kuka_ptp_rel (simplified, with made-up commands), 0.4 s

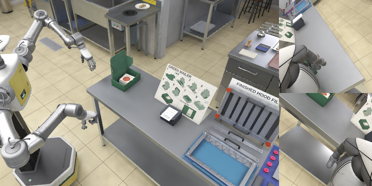R joints 56 76 -58 129 74 -59 23, 558 -245 142, -10 -10 -99, 70 70 -14, 29, tips 15 20 122, 17 82 124, 7 47 80, -11 43 71. L joints 89 99 -95 134 94 -43 6, 503 346 193, -10 9 -99, -70 70 13, 104, tips 9 10 133, 25 -112 135, 6 -113 136, -11 -113 131. Torso joints 746. Base. Camera 798 -1155 1245, 7 73 -68, 100 -10 -1

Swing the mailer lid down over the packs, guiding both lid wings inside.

R: PTP_REL {A1 -0.04, A2 0.09, A3 0.04, A4 -0.05, A5 0.12, A6 0.09, A7 -0.14}
R: GRIP(28.7)
L: PTP_REL {A1 0.04, A2 -0.07, A3 0.02, A4 0.06, A5 -0.12, A6 -0.06, A7 0.20}
SET_base({forward -19.2, left 37.0, turn_left -1.96})
